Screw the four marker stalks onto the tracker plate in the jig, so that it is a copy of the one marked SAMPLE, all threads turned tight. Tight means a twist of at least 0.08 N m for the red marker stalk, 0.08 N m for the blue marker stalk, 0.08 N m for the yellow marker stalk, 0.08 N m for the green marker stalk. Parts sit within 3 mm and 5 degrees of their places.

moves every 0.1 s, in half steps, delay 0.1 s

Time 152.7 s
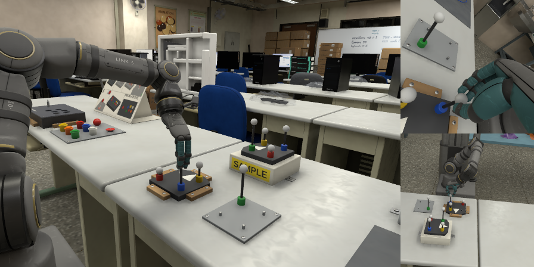C516 R488556400501600500532499405014t511525604i518552606m503551605e416500375

Rt501498500i500502500m500502500
R502498500t500494500i499507500m500507500
Rt500495500i499508500m500509500
Rt500497500i500505500m500506500
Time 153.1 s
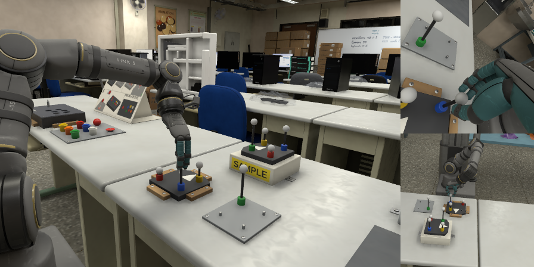C516 R488556400500600500530500405022t512522604i518557606m503555605e417500375

Ri500501500
R502498498500492500500e501490488
R502498498500454500500m501500500e488470454
R502498498500410500500
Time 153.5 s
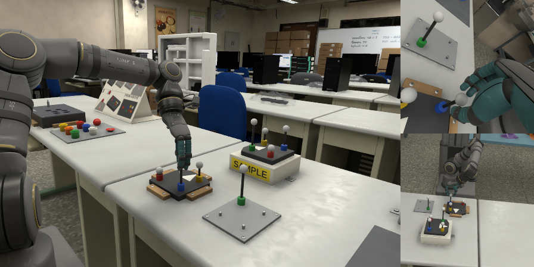C516 R488556400500600500533500406027t512520604i517560606m503560605e417500375

R500496500500380500500
R500500500500372500500e490440366
R500506502498368502500e475462381
R500508502498362502500e466480395
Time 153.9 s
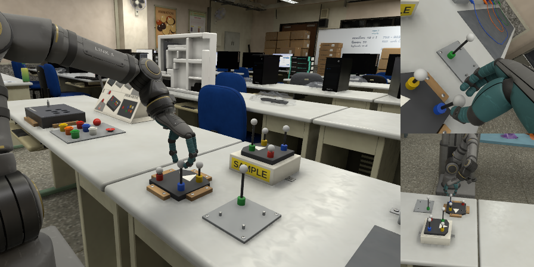C516 R488555400500600501583500445027t512520604i517560606m504560605e413491358

R498504502500358500500e466488401
R498498500502356500500
R500496500502362498500
R502498500502368498500
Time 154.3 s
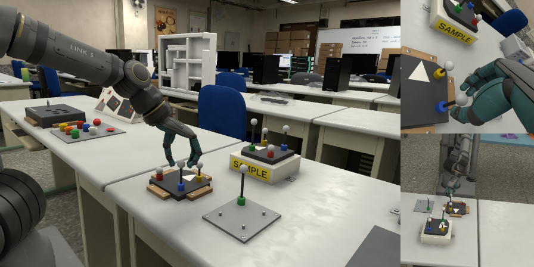C516 R488556400499600500597501523027t512520604i517560606m504560605e409488341

R504500498502374498500
R506500498502378498500
R506500498500378498500
R504500500500372500500
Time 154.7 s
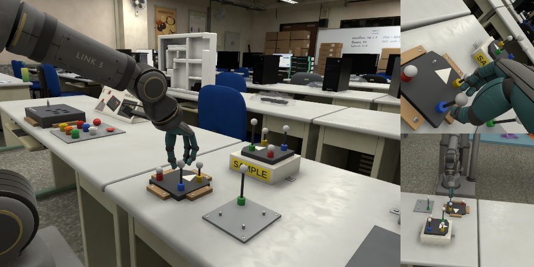C516 R487556400499600499558501582027t512520604i517560606m504560605e417486328

R504498500502364500500
R504496502504358500500
R504496502504354500500
R504498500502352500500
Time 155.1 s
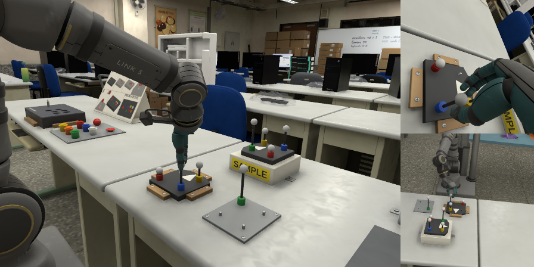C516 R488556400500600499484501599027t512520604i517560606m504560605e430485333

R502498498502352502500
R502500498500354502500
R502500498500358502500
R502500498500396502500
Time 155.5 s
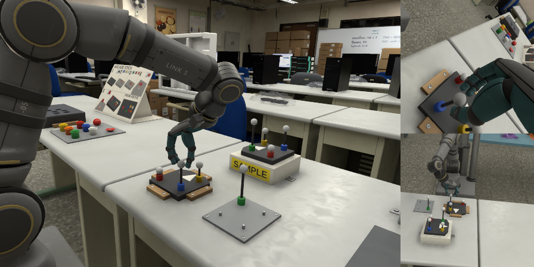C516 R488556400501600500416501554027t512520604i517560606m504560605e444488349

R502500498500442502500
hold
hold
hold
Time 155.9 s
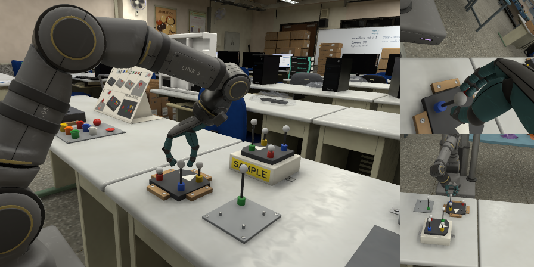C516 R488556400500600500402500521027t512520604i517560606m504560605e450492356

hold
R502498500t501500500i500498499
R502498500498500500500t501504500i500495499m500499500
Rt501501500i500497500m500498500
Rt500504500i500496500m500495500
R500498500t500503500i500496500
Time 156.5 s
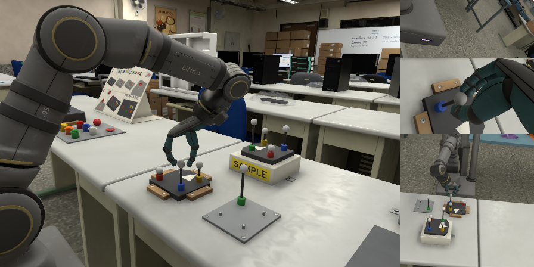C516 R488556400500600499402500521023t513522604i517556605m504558605e451493356

Ri500495500m500495500
Rt500503500i500498500m500495500
Rt500503500i500501500m500495500
Rm500495500
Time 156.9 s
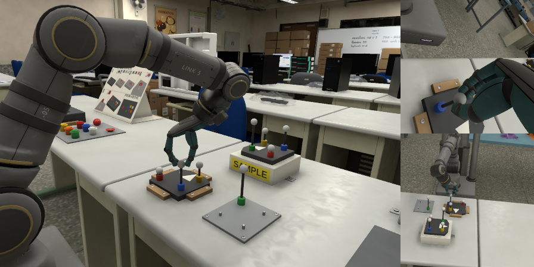C516 R488556400500600499402500521016t513525604i517553606m504552605e450492356

Rt500498500m500495500
Rt500502499i500497499m500499499
Rt500507498i500494498m500499498
Rm500499498
R502500500500508500500t500505499i500496499m500498499
R502500500500546500500t501506499i500495499m500497499
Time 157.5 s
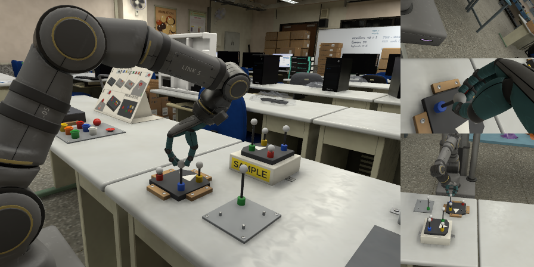C516 R488556400500600499402500521013t513526604i518553605m504551605e450492356

R502500500500590500500t501507498i500494499
R500500498500624500500
R500500500502640500500
R500500500502644500500t502508498i499494498
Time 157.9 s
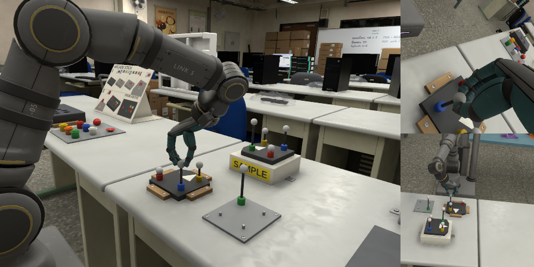C516 R488556400500600499418501558012t512527604i518552605m504550605e446489350

R502500500502646500500t502510497i499493498m500497499
R500500500500646500500t502512497
R500500500500644500500
R502500500502636500500i499492497m500497499
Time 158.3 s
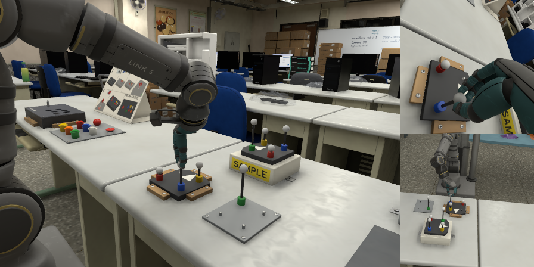C516 R488556400500600499488501599011t512526604i518552605m504549604e432485335

R502500502504628498500t503512496e417508479
R502500502502624496500
R502500502500622498500
R502502502500624498500
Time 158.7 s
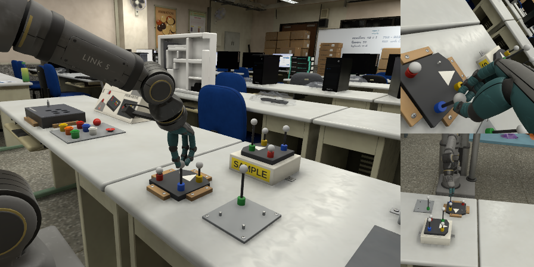C516 R488556399499600500560501580011t512527604i517552605m503550605e418485328

R502502502500630498500
R504502502498636498500
R504502502498638498500e506510592
R504500502498638498500e528510595
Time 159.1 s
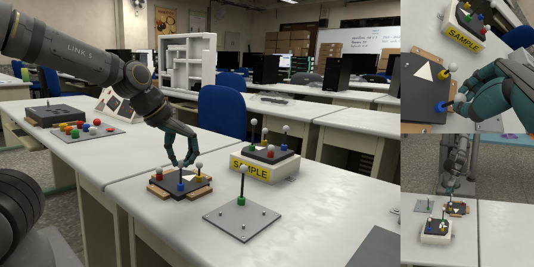C516 R488556400499600500598501519011t512527604i517552605m503550605e409487339

R504498502500634496500
R504498500500630498500t505512496
R502500500500632500500
R502502500498636502500t504511497i500493498
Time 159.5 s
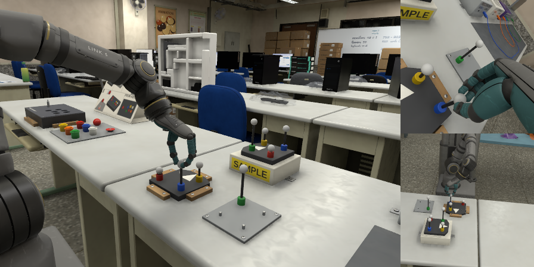C516 R488555400501600501584500445011t511527604i517551605m503549605e413490356

R502504502498608502500t501505499i500497499m500499500
R502504502498566504500t499500500i500501500m500501500
Rt500499500m500502500
Rt500499500i500502500m500502500
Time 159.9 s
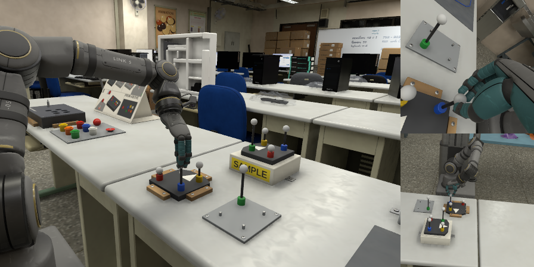C516 R488556400501600500534499406012t511526604i518552605m503550605e416500374

Rt501498500i500502500m500503500
Rt501497500i500504500m500504500
Rt502494500i500505500m500508500
Rt501496500m500506500
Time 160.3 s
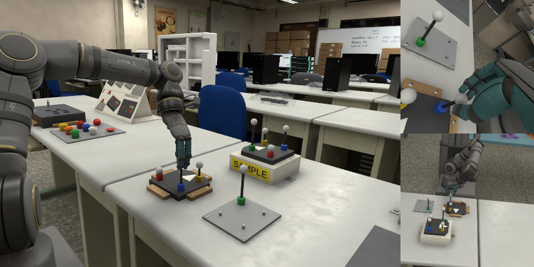C516 R488556400500600500531500405018t511523604i518554605m503553605e417501376

hold
R500498500500498500500
R502498500500468500500
R502498500500424500500e475456429
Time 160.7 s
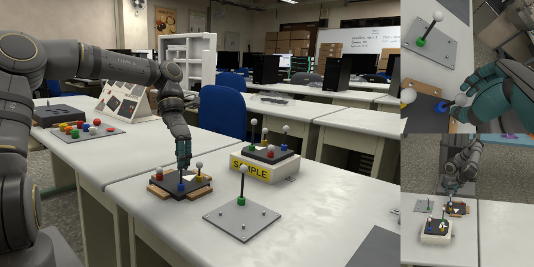C516 R488556400500600500531500405026t512520604i518558605m503559605e417501375

R502498498500390500500
R500498500500372500500
R500502500500368500500e486448366
R500506502500366500500e479468381
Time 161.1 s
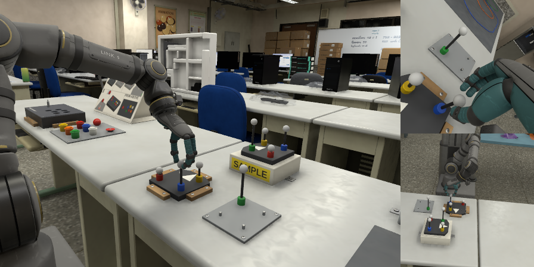C516 R488555400500600500574500433027t512519604i518558605m503559605e413492361

R498506502500364500500
R498502502500362500500
R500500500500364500500
R502498500502370500500
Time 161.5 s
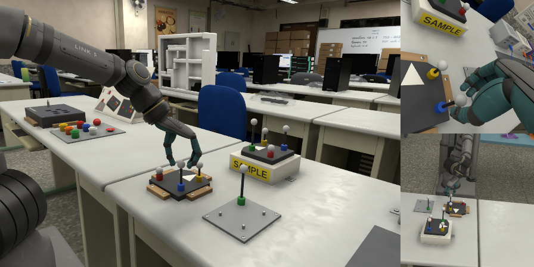C516 R488556400499600499600501504027t512519604i518558605m503559605e410488342

R502498500502376500500
R504498498502378498500
R504500498502378498500
R506500498502372500500
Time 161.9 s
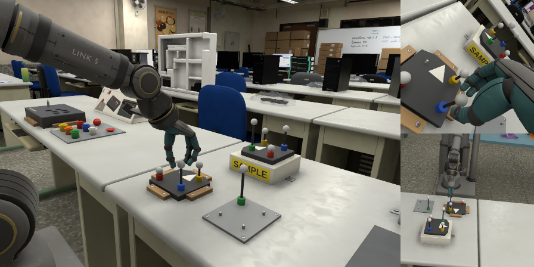C516 R487556400499600499571501570027t512519604i518558605m503559605e416486329

R504500500502366500500
R504498502502362500500
R504496502504360500500
R504496502504358500500
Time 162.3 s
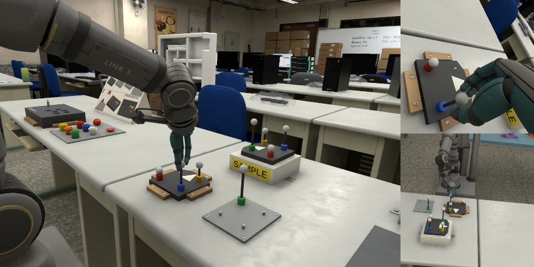C516 R488556400499600498505502600027t512519604i518558605m503559605e429485331

R504498500502362500500
R502498498502398502500
R502500498500442502500
hold
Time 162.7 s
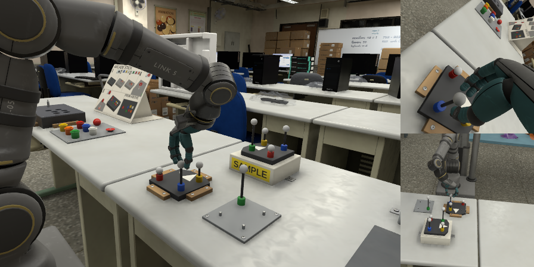C516 R488556400501600500435501576027t512519604i518558605m503559605e442487346

hold
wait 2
R500498500t501500500
Rt501504500i500499500m500499500
Rt501502500
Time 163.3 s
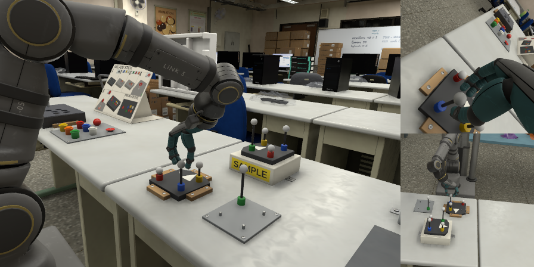C516 R488556400500600500428500569027t512519604i518558605m503559605e443488348

Rt500504500i500497500m500496500
Rt500503501i500497501
Rm500496500
Rt500503500i500496500m500496500
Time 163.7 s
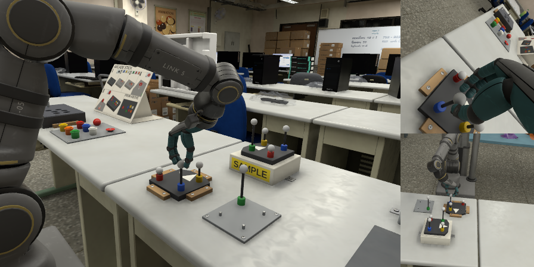C516 R488556400500600500428500569020t513523604i517556605m503556605e443488348

Rt500505500i500494500m500496501
Rt500506500i500494500m500496501
Rt500501500i500499500m500495500
Rt500500499i500500499m500494499
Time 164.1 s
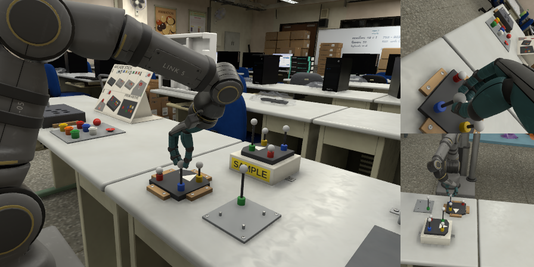C516 R488556400500600500428500569014t513525605i518553606m503552606e443488348

Rm500494499
Rt500508498i500494498m500499499
Rt501513497i500491498m501499499
Rt501514497i500490498m501498499
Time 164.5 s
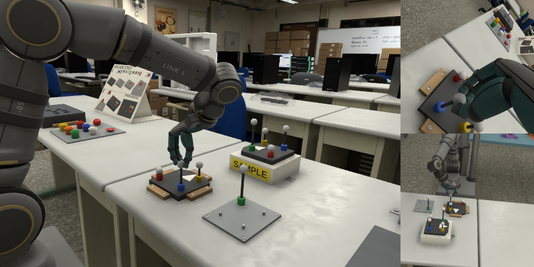C516 R488556400500600500428500569013t513525605i518552605m503549606e443488348

R502500500500508500500m500497499
R500500500500542500500m500496498
R500500500500582500500t501513496i499490497
R500500500500612500500t502515496
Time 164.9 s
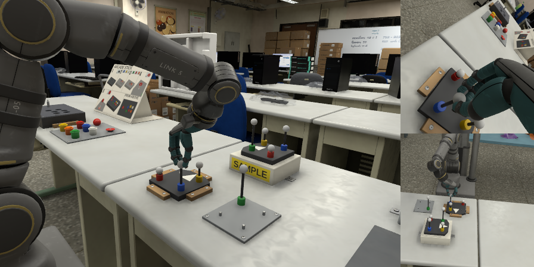C516 R488556400500600499437501577011t512527605i519551606m503549605e442487346

R500500500500624500500t502512497i499492498m500497499
R500502500500628500500t503513496i499491497
R500502500502630500500t504515495i498490496m500496498
R502502500502626500500t504516495i498489496e424504451
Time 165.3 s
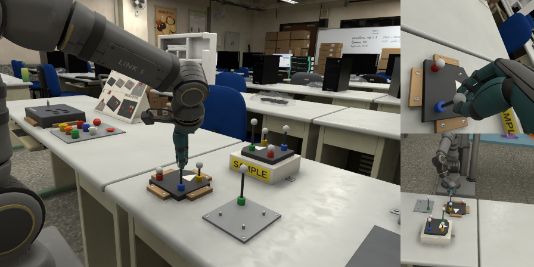C516 R488556400500600498502502600011t511527605i519551606m503549605e431485333

R502500500502622498500t505516495
R502500502502620498500
R502500502500618498500
R502502502500620498500
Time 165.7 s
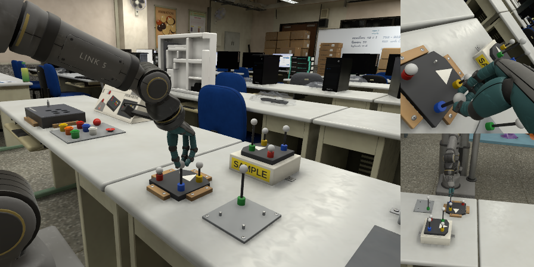C516 R488556399499600499567501574010t512527605i518552606m503548605e419486328

R502502502500624498500t504515495
R502502502500604496500t502507498i500495498m500498499
R504502502500566496500t500499500i500501500m500501500
hold
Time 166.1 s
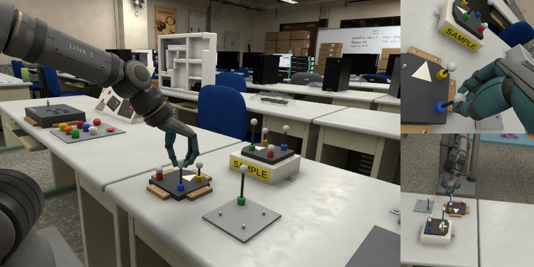C516 R488556400500600500598500520011t512526605i518551606m503548605e411487337

Rt501499500i500502500m500502500
R502500500t501499500i500503500m500503500
Rt501498500i500504500m500504500
Rt502493499i500507500m500509500
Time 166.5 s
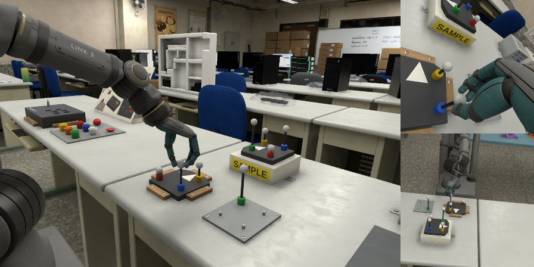C516 R488556400500600500599500512016t511524605i518554606m503551605e411487339

hold
Rt501497500i500503500
Rm501502500
R502500500500484502500
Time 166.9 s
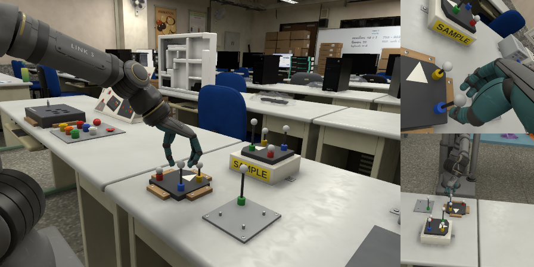C516 R488556400500600500599500512028t513518604i518560606m503559605e411487339

R502500500500458502500t500501500
R502500500500452500500
R502500500500464500500
hold
